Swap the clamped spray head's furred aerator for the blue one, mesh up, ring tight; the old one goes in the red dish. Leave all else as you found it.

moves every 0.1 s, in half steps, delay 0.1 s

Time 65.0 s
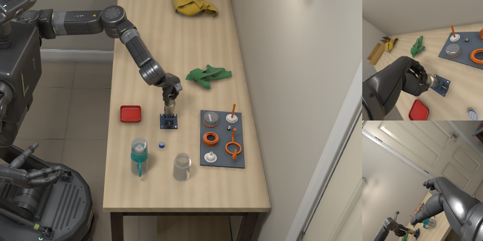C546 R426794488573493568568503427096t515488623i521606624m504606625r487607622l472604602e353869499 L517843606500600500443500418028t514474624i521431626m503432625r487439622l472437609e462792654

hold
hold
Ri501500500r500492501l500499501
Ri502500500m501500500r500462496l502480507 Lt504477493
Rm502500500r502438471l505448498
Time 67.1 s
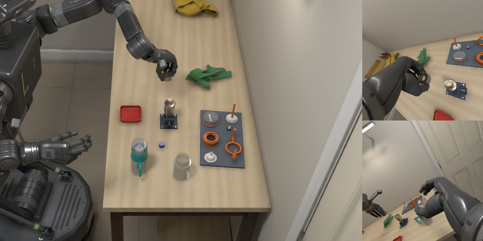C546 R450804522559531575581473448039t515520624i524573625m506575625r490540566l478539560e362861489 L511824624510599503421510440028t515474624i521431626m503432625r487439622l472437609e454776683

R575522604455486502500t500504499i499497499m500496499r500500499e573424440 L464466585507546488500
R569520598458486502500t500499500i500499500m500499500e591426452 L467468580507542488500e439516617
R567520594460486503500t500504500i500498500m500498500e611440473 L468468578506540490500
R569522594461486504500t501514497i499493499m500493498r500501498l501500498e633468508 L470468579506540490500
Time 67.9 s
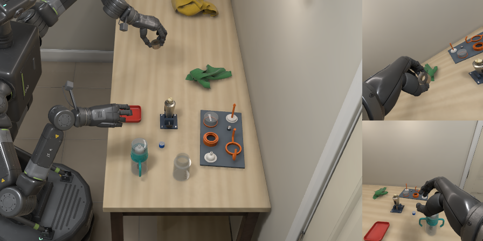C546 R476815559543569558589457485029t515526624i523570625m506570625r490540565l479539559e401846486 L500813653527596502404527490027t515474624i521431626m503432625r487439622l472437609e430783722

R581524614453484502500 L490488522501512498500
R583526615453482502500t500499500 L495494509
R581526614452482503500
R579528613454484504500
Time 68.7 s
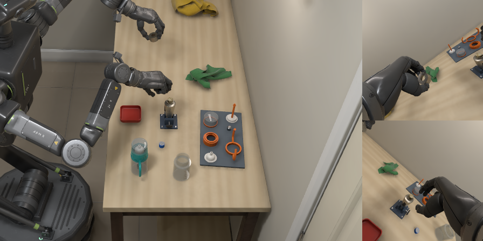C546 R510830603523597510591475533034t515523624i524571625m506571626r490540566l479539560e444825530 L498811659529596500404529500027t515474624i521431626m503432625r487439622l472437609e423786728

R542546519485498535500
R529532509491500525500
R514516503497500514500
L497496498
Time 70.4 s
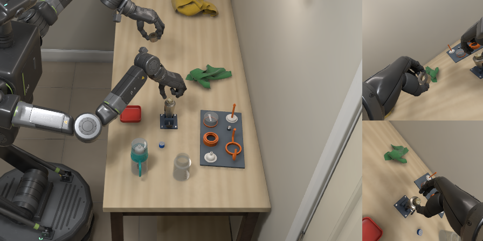C546 R518839607500600501594500535033t515523624i524571625m506571626r490540566l479539560e447820542 L498810659529596500404529500027t515474624i521431626m503432625r487439622l472437609e423786727

R498516495t501510498i500495499m500495498r500500498l500500498
R498522495t500502500i500497500m500498500r499500500l500499500
R497522496t500507499i500497500m500497500r500500499l500500499
R497514498t499497501i500501501m500501501r500500501l500500501
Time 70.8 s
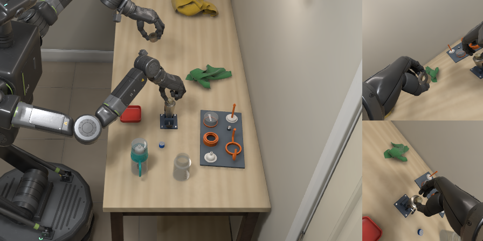C546 R518843606500600500594500535024t515528624i524567625m506567625r490540565l479539559e447822541 L498810659529596500404529500028t515474625i521431626m504433625r487439622l472437609e423786727

Ri500500501
hold
Rt500500501i500497499m500499500
Rt500505500i500493499m500495500
Ri500494500
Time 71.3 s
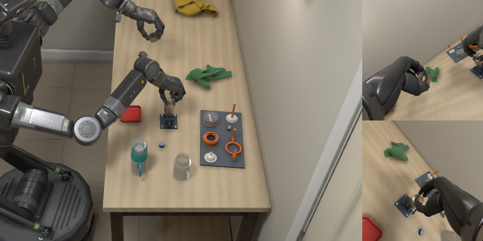C546 R518844606500600500594500535025t515526625i524566625m506567625r490540566l479539560e447823541 L498810659529596500404529500028t515474625i521431626m504433625r487439622l472437609e423786727

Rt500506500m500495500
Rt500499500i500495500m500495500
Rt500499500i500499500m500495500
Rt501505499i500497499m500498499 L498498499
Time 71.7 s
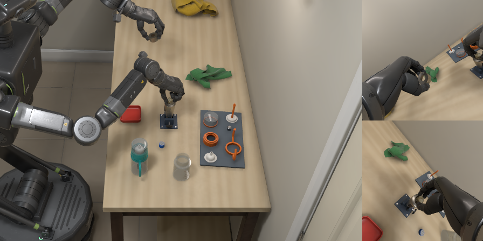C546 R518844606500600500594500535017t515529625i524561626m506562626r490540566l479539560e447823541 L498810659529596500404529500028t515474625i521431626m504433625r487439622l472437609e423786727

Rt502517495i499493497m500494496r500501498l500500498
R497498498t503525491i498488495m500490494r500500497
Rt502525490m500488494r500500497l501500497
Rt502524491i497488496m499487494r500500497
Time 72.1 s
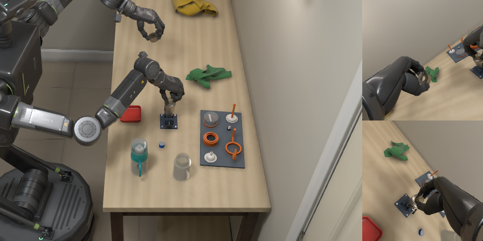C546 R518844606500600500594500535013t515533624i524560625m506562625r490540564l479539558e447823541 L498810659529596500404529500028t515474625i521431626m504433625r487439622l472437609e423786727

Rt502522492r500500497l501501497
Rt503523491i497487495r500500497
Rm500487494r500500497l500500498
Rt504524491r500501497l500500498
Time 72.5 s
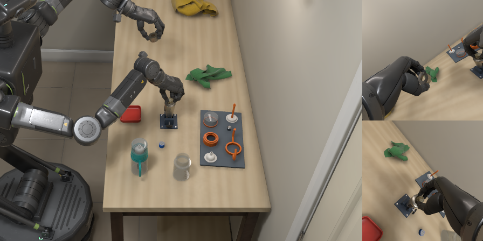C546 R518844606500600500594500535013t514533624i524560625m505562625r490540560l479540555e447823541 L498810659529596500404529500028t515474625i521431626m504433625r487439622l472437609e423786727

hold
R498494499r499501498l500501498
R498482499
R497470498t503522492r500501499
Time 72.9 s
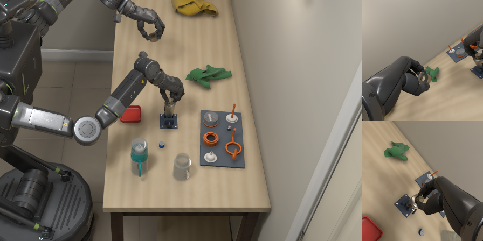C546 R518844606500600500594500535012t514533624i524560625m506561625r490541557l479541552e447823541 L498811659529596500404529500028t515474625i521431626m504433625r487439622l472437609e423786727

R497456498m500489495r500501499l500501499
R484454500502498497500t503525490i498486495m499488494r500501499
R460468503505496491500t503522492i498488495m499490495r500501499e497502473
R435484505507492483500i498488496
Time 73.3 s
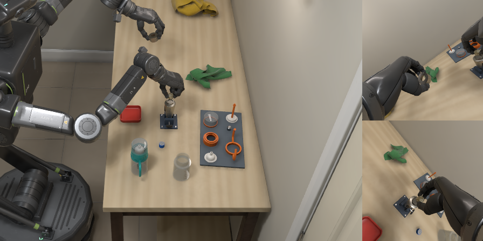C546 R516837607502600500593498536012t515533624i524559625m506560625r490542556l478542551e447820539 L498810659529596500404529500028t515474625i521431626m504433625r487439622l472437609e423786727

R411502508511486476500m500490496
R397518512512484475500t503524490i497488495m500489495
R395534512512486475500t504526489i497486494m500488494
R401548514509488480500
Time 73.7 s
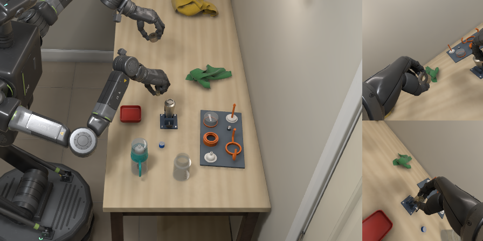C546 R500838609517598508588481543012t514533624i524559625m505560625r490543556l478542551e441832528 L498810658529596500404529500028t515474625i521431626m504433625r487439622l472437609e423786727

R411564512508490486500t504526490
R426570509505494491500
R442574506e464552482
R456564505e472538489
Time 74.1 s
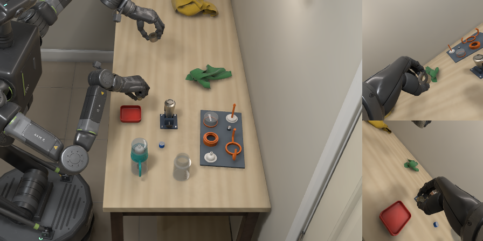C546 R484851611526596514583470547011t514533624i525559625m505560625r490543556l478542551e434845522 L498810659529596500404529500028t515474625i521431626m504433625r487439622l472437609e423786727

R469548503t504524490i497487495m500489495
R478532502t503518494i497491497m500492497r499501500
hold
R497504498
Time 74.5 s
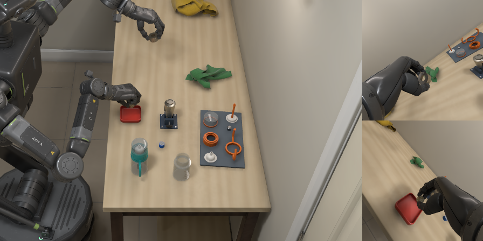C546 R478860612526596514583471547012t515533624i524559625m505561625r490543556l478542551e430849521 L498810659529596500404529500028t515474625i521431626m504433625r487439622l472437609e423786727

Ri498489496
hold
hold
R498502499500500504500
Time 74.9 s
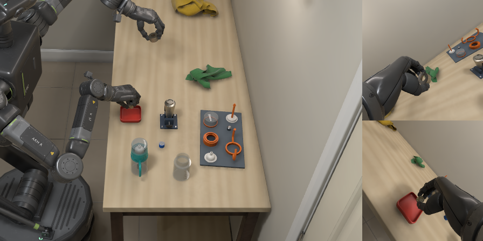C546 R478860612526596514583471547012t515533624i524559625m505561625r490543556l478542551e430849521 L498810659529596500404529500028t515474625i521431626m504433625r487439622l472437609e423786727

R498512499498500508500
R500524500494498510500
R500532500492498514500
R501534498491500516500
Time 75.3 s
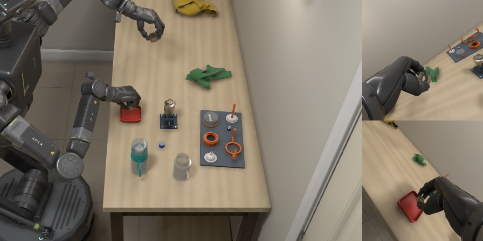C546 R478864612521597511585477548012t515533624i524559625m505561625r490543556l478542551e431850522 L498810659529596500404529500028t515474625i521431626m504433625r487439622l472437609e423786727

R501534498494500515500
R499528497495500509500
R498520499498500503500
R498510499
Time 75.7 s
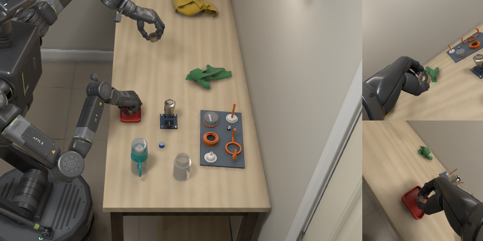C546 R478870612512599507586486549012t515533624i524559625m505561625r490543556l478542551e431850524 L498811659529596500404529500028t515474625i521431626m504433625r487439622l472437609e423786727

hold
hold
hold
R498498499500496500500t501511497i498493498m500495498
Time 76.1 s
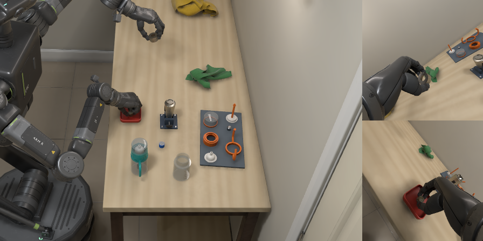C546 R478871612512599507586486549012t515533624i524559625m505561625r490543556l478542551e430851524 L498810659529596500404529500028t515474625i521431626m504433625r487439622l472437609e423786727

R498498499500494500500t500502500i500499500m500499500
R498498499500492500500t500499500i500501500m500501500
R497498496498492499500t500499500i500502500m500502500
R497498496498492499500t500498500i500502500m500502500
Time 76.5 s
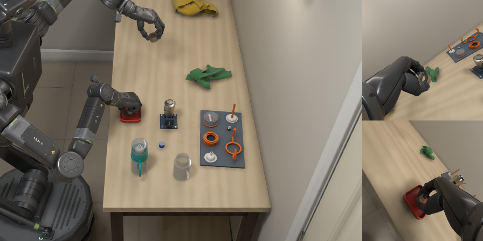C546 R478871612512599507584486552015t514531624i525561626m505562625r490543556l478542551e430850523 L498810659529596500404529500028t515474625i521431626m504433625r487439622l472437609e423786727

R498494499498492499500t500498500i500502500m500502500
R498482499t500494500i500507500m500506500r500498502l500499502
R498466499t501499500i499503500m501502500r500498504l501498503
R500446496503506499500t501495500i499507500m501506500r500498507l501497504
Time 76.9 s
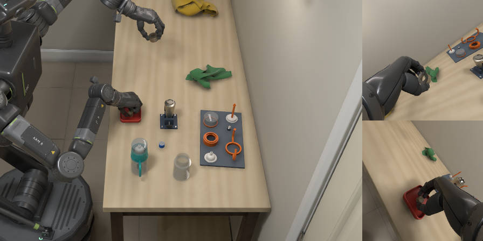C546 R478869612512599507582487556024t514527624i524566626m505567625r490542557l478541552e432848523 L498810659529596500404529500028t515474625i521431626m504433625r487439622l472437609e423786727

R504436493504512500500t501496500l501499505e520472504
R509450484505524498500r500500502
R513474477508532498500t500498500r500500502l500500503
R516492475508538498500r500500502
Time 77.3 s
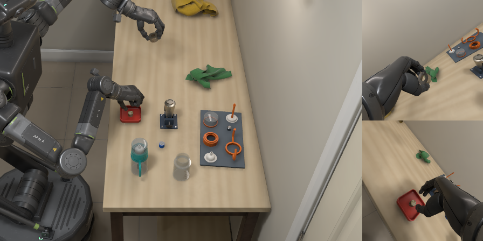C546 R480860610513599508587484546033t515523624i524571626m506571625r490541563l479539558e434845523 L498811659529596500404529500028t515474625i521431626m504433625r487439622l472437609e423786727

R517496473508538498500
R518494476508538498500r500500502l501500501
R515494477510538499500
R515494477510540499500
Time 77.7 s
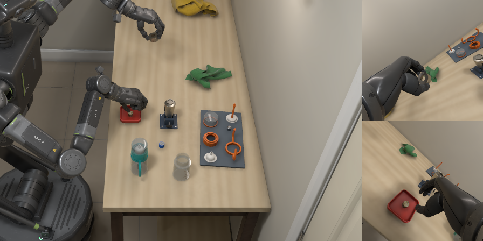C546 R484859606517598510596481521033t515523624i524571626m506571625r490541566l479539559e433848525 L498810659529596500404529500028t515474625i521431626m504433625r487439622l472437609e423786727

R516496475508540498500
R516496475508540498500
R516496475508538498500e505502516
R515494477508538498500e505500516
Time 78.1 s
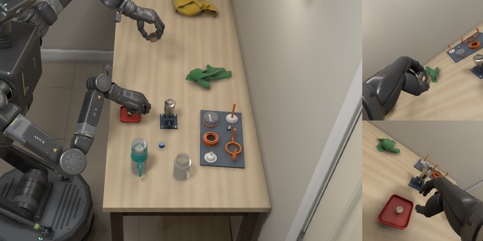C546 R488858601521597512598480493033t515523624i524571626m506571625r490541566l479539560e433850528 L498810659529596500404529500028t515474625i521431626m504433625r487439622l472437609e423786727

R518494476508540498500
R517494477508540498500
R519496474508538498500
R526498466506538501500
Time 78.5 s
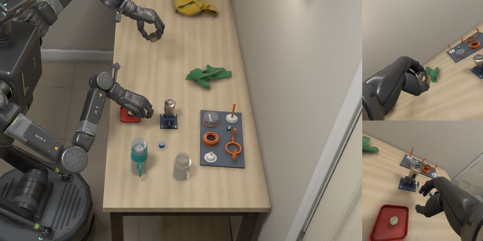C546 R492858597525596511592480466033t515523624i524571626m506571625r490541566l479539560e433850532 L498810659529596500404529500028t515474625i521431626m504433625r487439622l472437609e423786727

R536502456505536507500
R552510440499528518500
R564518426493516526500e518468492
R567522425490506531500
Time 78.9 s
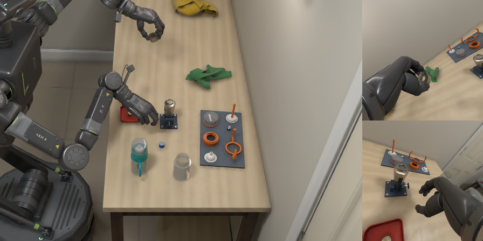C546 R500859587520598508584487447033t515523624i524571626m506571625r490541566l479539560e435848533 L498810659529596500404529500028t515474625i521431626m504433625r487439622l472437609e423786727

R560520430491502529500 Lt502477493m501507498
R544516449493500521500
R529510464494500515500
R515504481
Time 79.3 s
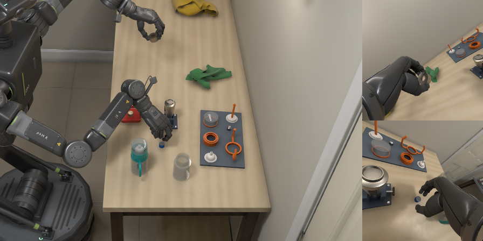C546 R510864575502600501584499446033t515523624i524571626m506571625r490541566l479539560e438842532 L498811659529596500404529500028t515474625i521431626m504433625r487439622l472437609e423786727

hold
hold
hold
hold
R497506498t500502500i500499500m500499500
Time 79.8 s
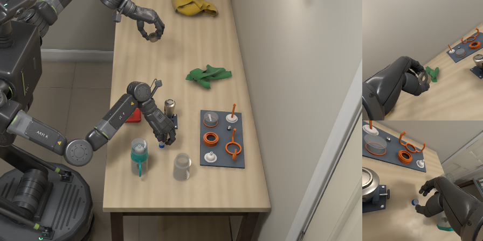C546 R512864573500600500584501446033t515523624i524571626m506571625r490541566l479539560e439842532 L498810659529596500404529500028t515474625i521431626m504433625r487439622l472437609e423786727

R497518498t500507499i500496499m500496499r500500499l500500499
R497528498t500502500i500498500m500499500r500499500l500501500
R497532498t500507498i500496499m500496499r500500499l500500499
R497530498t500498500i500500501m500500501r500500501l500500501
